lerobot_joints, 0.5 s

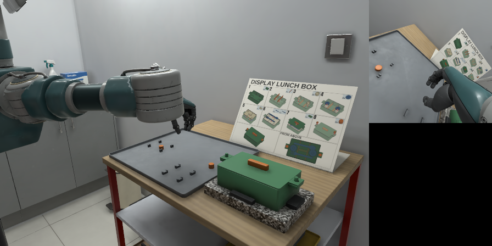R joints 104 75 -103 126 58 -74 61, 491 -278 134, -1 -11 -99, 99 -12 0, 28, tips 15 26 124, 24 68 125, 7 68 125, -10 41 66, -22 39 60. Torso joints 665. Base. Camera -191 -855 434, 73 61 -30, 63 -78 -4
{"j1.pos": 104.2, "j2.pos": 74.8, "j3.pos": -103.0, "j4.pos": 125.5, "j5.pos": 57.8, "j6.pos": -74.2, "j7.pos": 60.6, "grip.pos": 29, "thumb_x.pos": 15.0, "thumb_y.pos": 25.6, "thumb_z.pos": 124.2, "index_x.pos": 23.9, "index_y.pos": 68.4, "index_z.pos": 125.3, "middle_x.pos": 6.5, "middle_y.pos": 68.3, "middle_z.pos": 125.0, "ring_x.pos": -9.9, "ring_y.pos": 40.8, "ring_z.pos": 66.2, "little_x.pos": -21.7, "little_y.pos": 39.3, "little_z.pos": 59.9, "t1.pos": 665.4, "forward.pos": 0.0, "left.pos": 0.0, "turn_left.pos": 0.0}

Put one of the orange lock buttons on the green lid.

{"j1.pos": 99.4, "j2.pos": 58.3, "j3.pos": -103.4, "j4.pos": 124.5, "j5.pos": 53.9, "j6.pos": -75.3, "j7.pos": 79.8, "grip.pos": 29, "thumb_x.pos": 15.2, "thumb_y.pos": 25.7, "thumb_z.pos": 124.7, "index_x.pos": 23.8, "index_y.pos": 68.6, "index_z.pos": 125.3, "middle_x.pos": 6.5, "middle_y.pos": 68.4, "middle_z.pos": 124.9, "ring_x.pos": -10.0, "ring_y.pos": 40.8, "ring_z.pos": 66.2, "little_x.pos": -21.5, "little_y.pos": 39.3, "little_z.pos": 60.0, "t1.pos": 665.3, "forward.pos": 0.0, "left.pos": 0.0, "turn_left.pos": 0.0}
